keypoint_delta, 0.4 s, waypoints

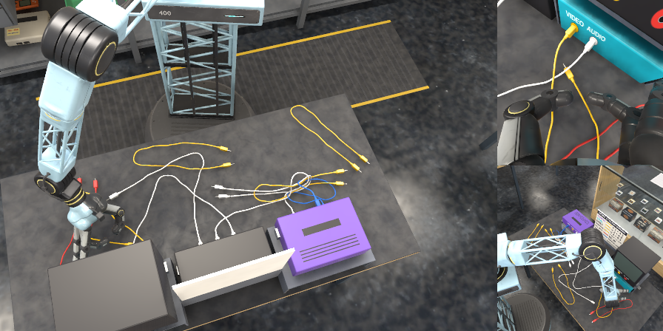R -356 1326 332, 42 80 -42, -62 -8 -78, 21, tips 0 -24 158, 30 125 157, 0 20 160, -30 121 160. Base. Camera 1374, 5 91 41, 100 -6 0

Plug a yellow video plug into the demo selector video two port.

R514526469468525542475531548t500501500i500500500m500500500r500503497 B500500500
